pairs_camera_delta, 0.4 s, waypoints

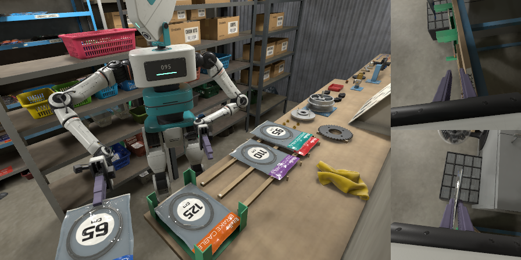R -288 222 625, 31 45 -84, 7 87 49, 10. L 67 111 957, 17 52 -83, 5 84 54, 22. Base. Camera 610, -7 -86 -50

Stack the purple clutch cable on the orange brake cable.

R: position x=+0 y=-1 z=+0 rotation rx=-0.2 ry=+0.1 rz=+0.0 grip=-10 | L: position x=+109 y=-59 z=+82 rotation rx=+1.0 ry=-0.5 rz=-0.6 | base forward=+0 left=+0 turn_left=+0.0
